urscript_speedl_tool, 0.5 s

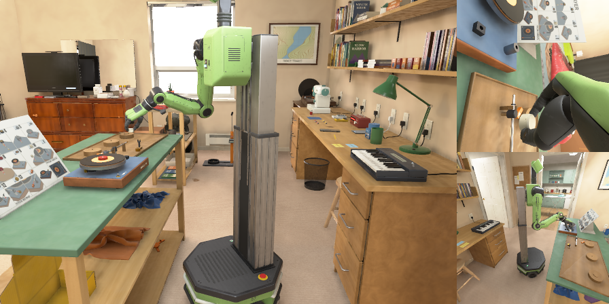R -494 323 1583, -41 82 41, -72 0 -70, 11, tips 17 29 124, 16 65 125, 6 45 63, -10 43 56. Base. Camera 475, 0 27 96, 100 0 0

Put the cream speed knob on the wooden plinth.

speedl(in_tool([0.002, 0.002, -0.001, 0.00, 0.00, 0.00]), a=5)
rq_move(255)
set_thumb([0.000, 0.000, 0.000])
set_index([0.000, 0.000, 0.000])
set_middle([0.000, 0.000, 0.000])
set_ring([0.000, 0.000, 0.000])
set_base([0.009, 0.001, 0.335])
